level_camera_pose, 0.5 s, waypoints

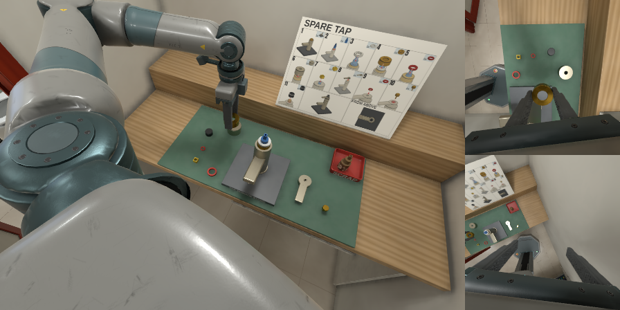R 417 -61 94, 12 99 -7, 54 -12 -83, 128. L -4 525 501, 0 100 0, 30 0 96, 51. Base. Head 44 56. Camera 715, 0 83 56, 100 0 0
R604485273512599493554488417128 L499631375500600500530500596051 B500500500 E500500

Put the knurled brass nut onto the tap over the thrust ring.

L512614364500600500431500572041 E499500
